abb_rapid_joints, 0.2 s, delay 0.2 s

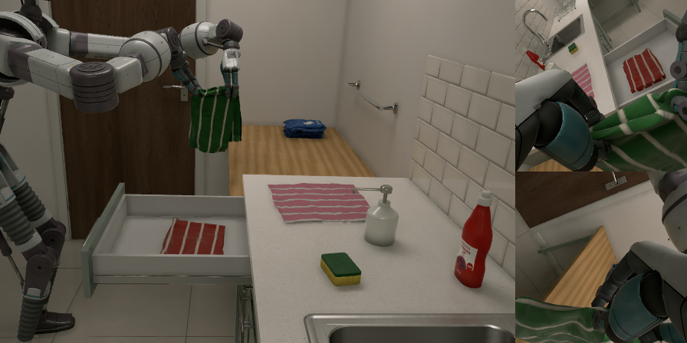R joints 97 54 -70 122 73 -56 -27, 672 -91 1166, 57 -5 -82, 8 100 0, 0, tips 22 49 151, 29 69 154, 6 69 153. L joints 102 17 -68 70 98 -76 -41, 803 -101 1162, 4 0 -100, 1 100 0, 1, tips 22 -49 151, 30 -70 154, 6 -70 153. Torso joints 508. Base. Camera 477 -1948 1503, 23 92 -33, 97 -22 5
T_ROB_R: MoveAbsJ [97.0,54.3,-69.9,122.4,72.5,-56.0,-26.9], vmax, fine, tool0;
T_ROB_R: g_MoveTo 0.0;
T_ROB_R: Set_thumb [21.8,49.5,151.3];
T_ROB_R: Set_index [29.4,69.1,154.0];
T_ROB_R: Set_middle [5.9,69.0,153.1];
T_ROB_L: MoveAbsJ [101.8,16.7,-68.0,69.6,98.4,-76.1,-41.1], vmax, fine, tool0;
T_ROB_L: g_MoveTo 0.8;
T_ROB_L: Set_thumb [22.2,-48.8,151.3];
T_ROB_L: Set_index [30.0,-69.7,153.5];
T_ROB_L: Set_middle [6.3,-70.4,153.5];
Set_torso [508.3];
Set_base [0.0,0.0,0.0];

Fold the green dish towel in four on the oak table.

T_ROB_R: MoveAbsJ [96.9,54.5,-69.8,122.5,72.6,-55.9,-26.9], vmax, fine, tool0;
T_ROB_R: g_MoveTo 0.4;
T_ROB_R: Set_thumb [22.8,55.7,149.2];
T_ROB_R: Set_index [29.2,63.2,152.0];
T_ROB_R: Set_middle [6.0,68.5,152.5];
T_ROB_L: MoveAbsJ [101.8,16.6,-68.0,69.7,98.4,-76.0,-41.0], vmax, fine, tool0;
T_ROB_L: g_MoveTo 0.0;
T_ROB_L: Set_thumb [22.2,-54.3,149.5];
T_ROB_L: Set_index [29.8,-64.6,151.7];
T_ROB_L: Set_middle [6.4,-68.3,152.6];
Set_base [9.6,33.3,0.0];
